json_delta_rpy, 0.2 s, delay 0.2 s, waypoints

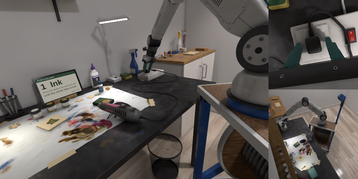R 561 -681 72, 25 -26 -93, -71 -71 0, 56. Camera 613 390 343, 5 -93 -37, -100 -2 -9

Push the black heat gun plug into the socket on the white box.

{"arm": {"position": {"x": -10.3, "y": 19.9, "z": 50.0}, "rotation": {"roll": 0.3, "pitch": 0.1, "yaw": -0.1}, "grip": 0.67}}
